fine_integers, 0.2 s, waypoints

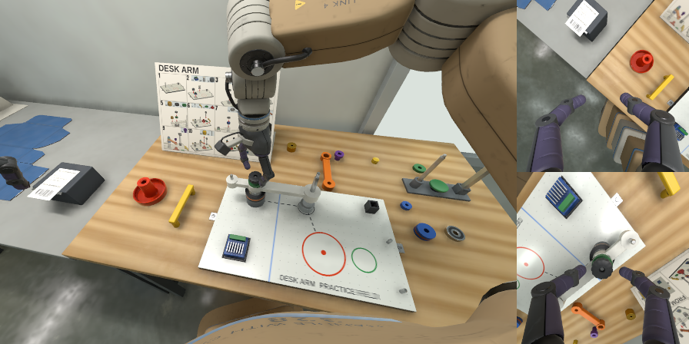R 410 -76 959, 0 1 -100, 92 38 0, 50, tips 0 -33 146, 0 33 146. L 360 356 1077, 28 10 -95, 35 -94 0, 52, tips 0 34 146, 0 -34 146. Base. Head -13 49. Camera 102 -16 1323, 64 -15 -75, -22 -98 0
41034,-7603,95909,-17414,-26090,-93,4958,0,-3345,14589,0,3273,14611,36028,35566,107711,-30098,-5401,-4598,5166,0,3447,14618,0,-3379,14630,0,0,0,-2219,8494

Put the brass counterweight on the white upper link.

40564,-8645,98007,-15730,-27004,-141,5168,0,-3462,14588,0,3288,14606,36003,35600,107723,-30108,-5405,-4605,5207,0,3523,14616,0,-3399,14631,-1,3,-1,-2215,8492
